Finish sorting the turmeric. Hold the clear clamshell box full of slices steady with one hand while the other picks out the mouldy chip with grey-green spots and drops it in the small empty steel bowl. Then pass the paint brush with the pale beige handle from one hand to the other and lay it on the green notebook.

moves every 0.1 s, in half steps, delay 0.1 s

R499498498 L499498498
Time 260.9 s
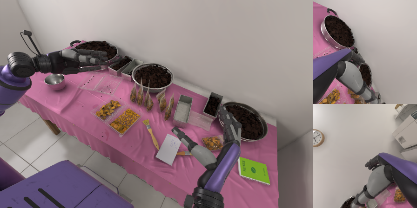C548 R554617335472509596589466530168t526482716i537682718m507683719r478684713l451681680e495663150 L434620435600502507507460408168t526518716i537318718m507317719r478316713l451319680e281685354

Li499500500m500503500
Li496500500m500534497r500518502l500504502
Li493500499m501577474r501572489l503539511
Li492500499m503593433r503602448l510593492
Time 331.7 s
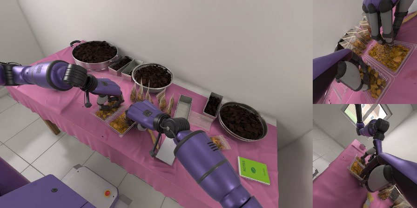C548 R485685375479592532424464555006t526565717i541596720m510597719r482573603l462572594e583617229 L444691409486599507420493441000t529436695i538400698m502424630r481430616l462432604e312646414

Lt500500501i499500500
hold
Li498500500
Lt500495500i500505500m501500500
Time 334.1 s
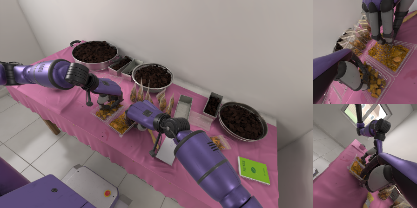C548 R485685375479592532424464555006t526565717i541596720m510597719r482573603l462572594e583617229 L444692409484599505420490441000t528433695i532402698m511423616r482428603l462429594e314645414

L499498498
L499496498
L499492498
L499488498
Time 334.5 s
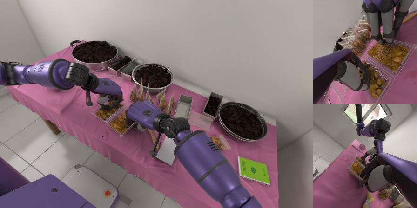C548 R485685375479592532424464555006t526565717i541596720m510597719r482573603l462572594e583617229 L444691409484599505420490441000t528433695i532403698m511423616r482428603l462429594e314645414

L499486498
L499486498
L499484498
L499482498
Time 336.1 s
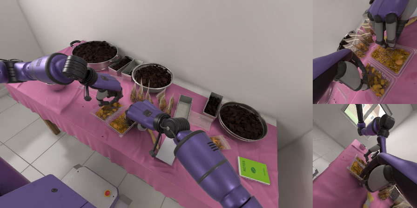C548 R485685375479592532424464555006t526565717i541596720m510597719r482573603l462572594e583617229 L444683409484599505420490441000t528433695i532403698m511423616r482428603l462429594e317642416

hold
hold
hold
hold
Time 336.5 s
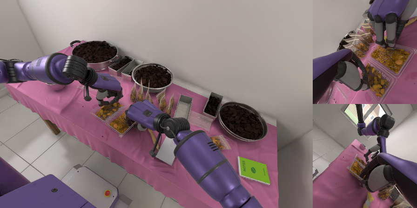C548 R485685375479592532424464555006t526565717i541596720m510597719r482573603l462572594e583617229 L444683409484599505420490441000t528433695i532403698m511423616r482428603l462429594e317642416

hold
hold
hold
hold
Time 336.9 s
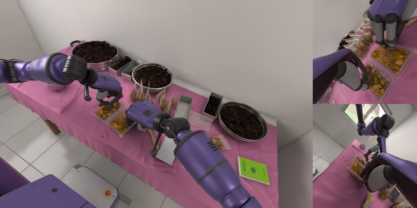C548 R485685375479592532424464555006t526565717i541596720m510597719r482573603l462572594e583617229 L444683409484599505420490441000t528433695i532403698m511423616r482428603l462429594e317642416

hold
hold
hold
hold
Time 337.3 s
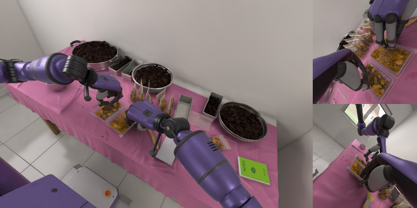C548 R485685375479592532424464555006t526565717i541596720m510597719r482573603l462572594e583617229 L444683409484599505420490441000t528433695i532403698m511423616r482428603l462429594e317642416

hold
hold
hold
hold
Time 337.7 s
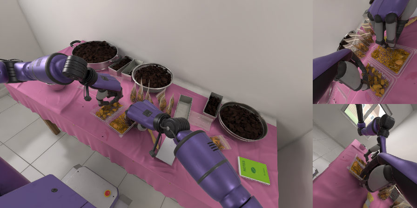C548 R485685375479592532424464555006t526565717i541596720m510597719r482573603l462572594e583617229 L444683409484599505420490441000t528433695i532403698m511423616r482428603l462429594e317642416

hold
hold
hold
hold
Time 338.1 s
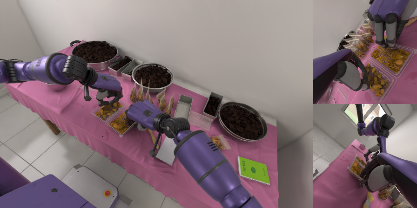C548 R485685375479592532424464555006t526565717i541596720m510597719r482573603l462572594e583617229 L444683409484599505420490441000t528433695i532403698m511423616r482428603l462429594e316642416

hold
hold
hold
hold
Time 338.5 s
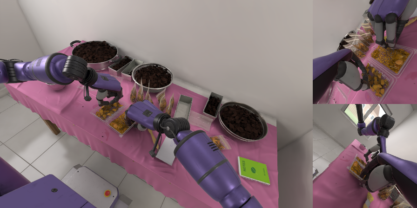C548 R485685375479592532424464555006t526565717i541596720m510597719r482573603l462572594e583617229 L444683409484599505420490441000t528433695i532403698m511423616r482428603l462429594e316642416

hold
hold
hold
hold
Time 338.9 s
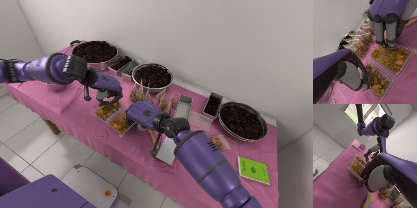C548 R485685375479592532424464555006t526565717i541596720m510597719r482573603l462572594e583617229 L444683409484599505420490441000t528433695i532403698m511423616r482428603l462429594e317642416

hold
hold
hold
hold
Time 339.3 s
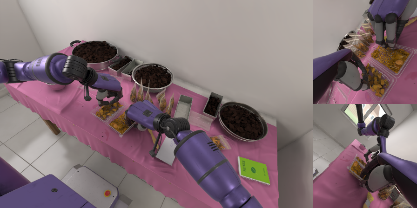C548 R485685375479592532424464555006t526565717i541596720m510597719r482573603l462572594e583617229 L444683409484599505420490441000t528433695i532403698m511423616r482428603l462429594e317642416

hold
hold
hold
hold
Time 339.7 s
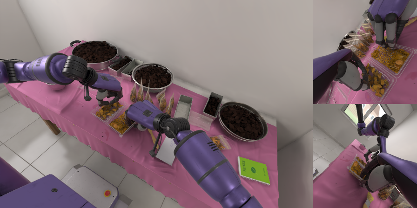C548 R485685375479592532424464555006t526565717i541596720m510597719r482573603l462572594e583617229 L444683409484599505420490441000t528433695i532403698m511423616r482428603l462429594e317642416

hold
hold
hold
hold
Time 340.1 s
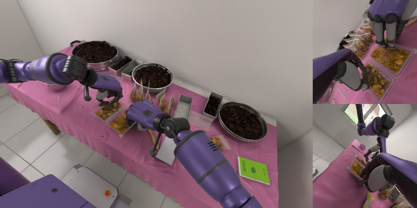C548 R485685375479592532424464555006t526565717i541596720m510597719r482573603l462572594e583617229 L444683409484599505420490441000t528433695i532403698m511423616r482428603l462429594e317642416

hold
hold
hold
hold
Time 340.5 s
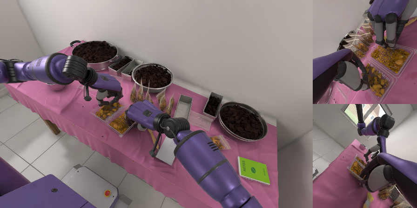C548 R485685375479592532424464555006t526565717i541596720m510597719r482573603l462572594e583617229 L444683409484599505420490441000t528433695i532403698m511423616r482428603l462429594e317642416

L496494500
L492486501
L484474504
L479466508e486480514
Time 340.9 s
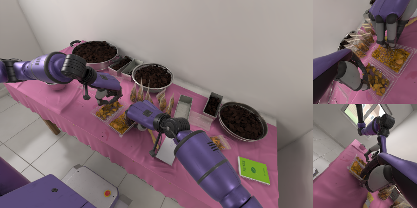C548 R485685375479592532424464555006t526565717i541596720m510597719r482573603l462572594e583617229 L443681409484599506420490441000t528433695i532403698m511423616r482428603l462429594e316642417

L472460511
L463458514
L450464519497496499500
L436472524496494495500
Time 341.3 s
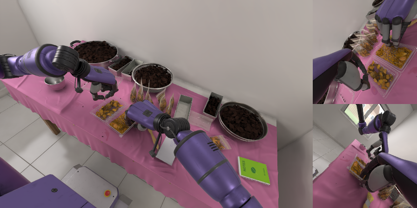C548 R485685375479592532424464555006t526565717i541596720m510597719r482573603l462572594e583617229 L436673412485599506420491441000t528433695i532403698m511423616r482428603l462429594e311637419

L424484531497492493500
L415492535497490493500
L411496536497488493500e388486487
L409496537497488493500
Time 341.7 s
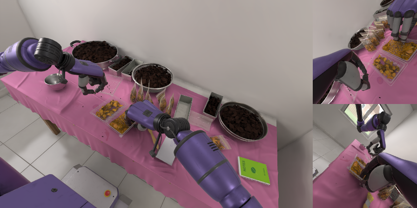C548 R485685375479592532424464555005t526565717i541596720m510597719r482573603l462572594e583617229 L420669419492600503424496436000t528433695i532403698m511423616r482428603l462429594e290636418

L408496535497488493500
L408496535496488491500
L407496538495488491500
L406496540497488493500
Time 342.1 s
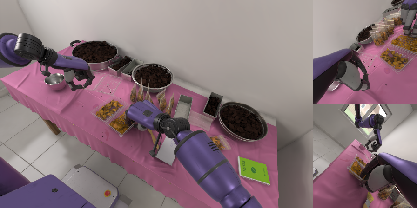C548 R485685375479592532424464555006t526565717i541596720m510597719r482573603l462572594e583617229 L400669427500600501429501430000t528433695i532403698m511423616r482428603l462429594e261630412

L405496538497488493500
L407496536497488493500e397434456
L409496537497488493500e406426457
L413496535498488490500e416422453
